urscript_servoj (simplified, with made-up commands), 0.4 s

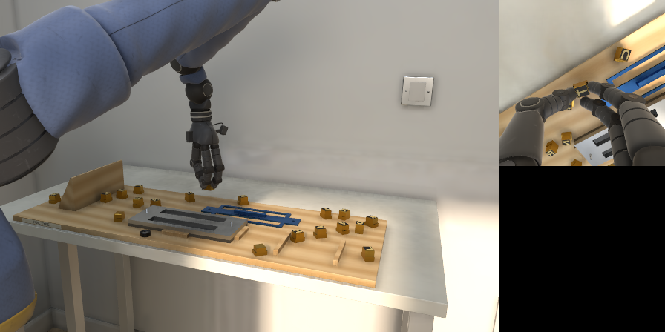R joints 117 17 -125 94 -66 23 -78, 812 -73 76, -1 -7 -100, -48 -87 7, 10, tips 0 -20 176, 15 18 178, -15 8 176. Torso joints 627. Base. Camera -232 -723 447, 87 42 -26, 44 -90 1
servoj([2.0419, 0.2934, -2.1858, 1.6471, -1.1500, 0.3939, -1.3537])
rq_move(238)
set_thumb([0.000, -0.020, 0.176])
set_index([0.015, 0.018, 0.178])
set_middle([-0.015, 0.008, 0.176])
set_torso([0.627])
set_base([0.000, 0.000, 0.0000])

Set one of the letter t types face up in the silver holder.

servoj([2.0545, 0.4088, -2.1571, 1.7904, -1.2322, 0.3986, -0.7338])
rq_move(255)
set_thumb([0.000, -0.017, 0.175])
set_index([0.015, 0.014, 0.176])
set_middle([-0.015, 0.007, 0.176])
set_base([0.000, 0.000, 0.0002])
